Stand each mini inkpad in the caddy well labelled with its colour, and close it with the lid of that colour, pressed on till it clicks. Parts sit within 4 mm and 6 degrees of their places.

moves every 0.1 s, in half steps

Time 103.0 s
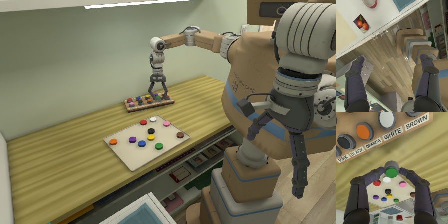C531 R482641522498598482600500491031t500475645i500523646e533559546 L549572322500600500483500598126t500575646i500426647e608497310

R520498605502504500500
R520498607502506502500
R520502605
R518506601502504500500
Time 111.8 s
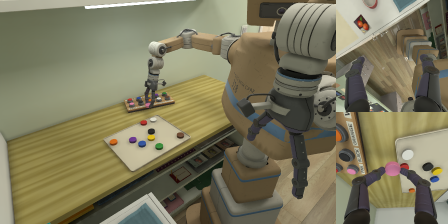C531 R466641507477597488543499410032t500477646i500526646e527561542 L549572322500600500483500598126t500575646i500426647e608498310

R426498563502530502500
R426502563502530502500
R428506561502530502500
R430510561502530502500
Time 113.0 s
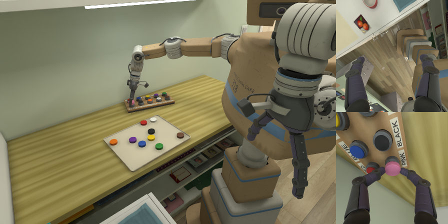C531 R438650531474597500499500400032t500477646i500526646e507567518 L549572322500600500483500598126t500575646i500426647e608498310

R504498500500500502500
hold
hold
R504496498
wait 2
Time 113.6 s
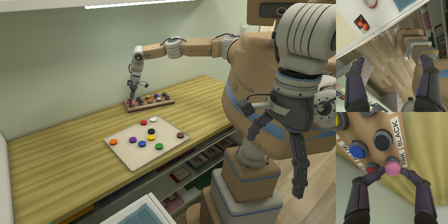C531 R438650531474596500499500400032t500477646i500526646e508567519 L549572322500600500483500598126t500575646i500426647e608498310

R506494497
hold
hold
hold
R504500498t500512496i500482494
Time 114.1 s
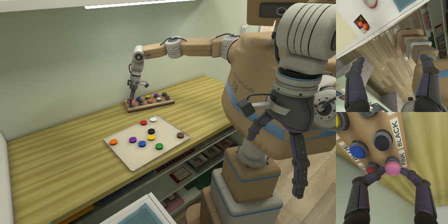C531 R438649531474596500499500400032t500477646i500526646e508567520 L549572322500600500483500598126t500575646i500426647e608498310

R504504498t500508498i500488497
R504508500t500503499i500496499
R504510500t500499500i500501500
R504506500t500497500i500503500
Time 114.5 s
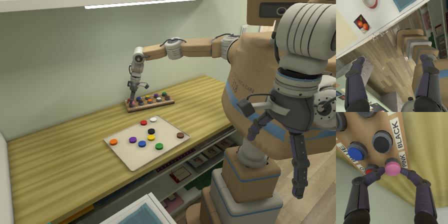C531 R439652531474597500499500400034t500476646i500527647e508568519 L549572322500600500483500598126t500575646i500426647e608498310

R502500498t500496500i500504500
hold
R504494498t500496500i500501500
R506484499
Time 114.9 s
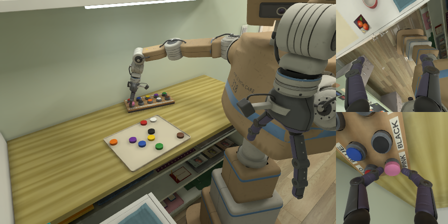C531 R438652531474596500499500400042t500472646i500530647e508568519 L549572322500600500483500598126t500575646i500426647e608498310

R504474498t500505500i500495500
R504476498t500505500
R506482497t500505500i500495500
Rt500505500i500495500
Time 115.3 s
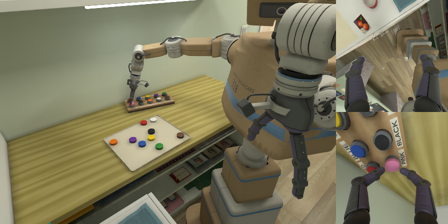C531 R438648530474596500499500400034t500475646i500526647e508566520 L549572322500600500483500598126t500575646i500426647e608498310

Rt500505500i500495500
Rt500505500i500495500
Rt500505500i500495500
Rt500505500i500495500
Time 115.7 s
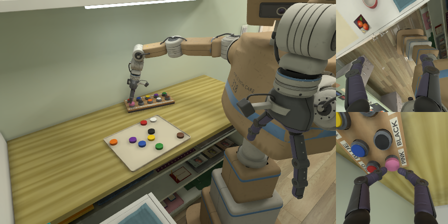C531 R438648531474596500499500400022t500481646i500520647e508566520 L549572322500600500483500598126t500575646i500426647e608498310

Rt500505500i500495500
Rt500505500i500495500
Rt500505500i500495500
Rt500505500i500495500
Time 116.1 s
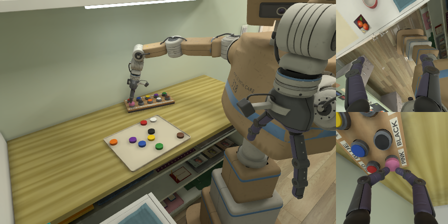C531 R438648530474596500499500400010t500488646i500515647e508566520 L549572322500600500483500598126t500575646i500426647e608498310

Rt500505500i500495500
Rt500505500i500495500
Rt500505500i500495500
Ri500495500
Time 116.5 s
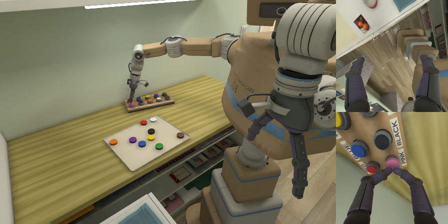C531 R438648530474596500499500400000t500494646i500509647e508566520 L549572322500600500483500598126t500575646i500426647e608498310

R504500498i500495500
R504502498t500510495i500485493
R504502498t500516491i500477487
R504506498t500510495i500487493
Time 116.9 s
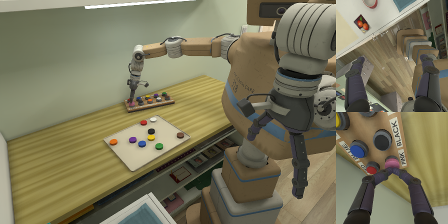C531 R438649530474596500499500400000t500495646i500507647e508566520 L549572322500600500483500598126t500575646i500426647e608498310

R502512498t500503499i500496498
R504518498t500509496i500486494
R504524498500500498500t500524486i500465477
R502526498t500535473i500452457
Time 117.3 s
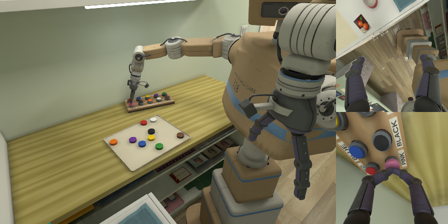C531 R438650530473596500499500400000t500496645i500507646e507567518 L550572322500600500483500598126t500575646i500426647e608497310

Rt500537470i500450452
R504524500t500536471i500450453
Rt500535472i500451454
hold
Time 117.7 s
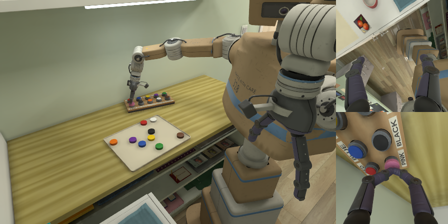C531 R438650530473596500499500400000t500498644i500506645e506568516 L550573322500600500483500598126t500575646i500426647e607497310

R504516500t500530477i500455461
R506500499t500509492i500477485
R506488499t500481501i500512500
R506478501t500471502i500526501
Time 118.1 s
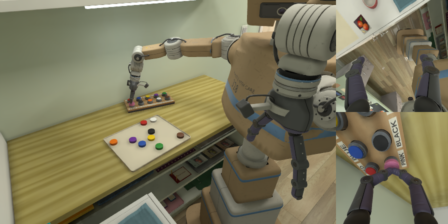C531 R438650530475597500499500400000t500493643i500505644e507567518 L549573322500600500483500598126t500575646i500426647e607497310

R511466493500502500500i500527503
R522462482500504498500
R535466464499506494500
R549474449499510492500
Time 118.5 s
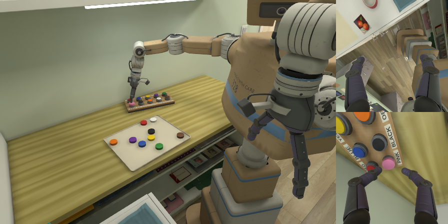C531 R442643526476597501496500400046t500468646i500531647e511563525 L549572322500600500483500598126t500575646i500426647e608498310

R560484438499514490500e517488527
R568490433499516488500e514486517
R570494431499516488500e507482507
R571500429497516486500e498478498 Le494500501
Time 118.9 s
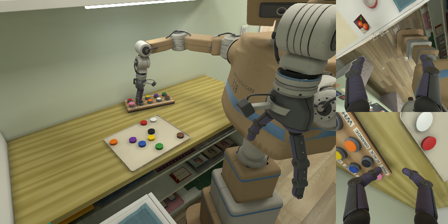C531 R455641513483599503485500401047t500468646i500532647e515560530 L549572322500600500483500598126t500575646i500426647e608498310

R568506431497516486500e491476489 Le496498502
R566516433497516486500e488480483
R560524440497516486500e486492479
R548534453495516486500e484506481
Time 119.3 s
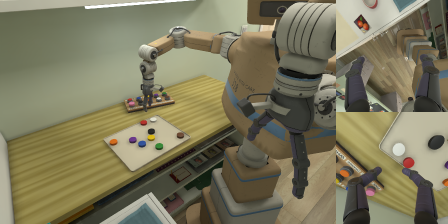C531 R469645499492600503473500404047t500468646i500532647e513556528 L549572322500600500483500598126t500575646i500426647e608497310

R535536466495514488500e486516483
R520530480497510490500e486518483
R513524489497506494500 Le494502499
R508512495498504496500
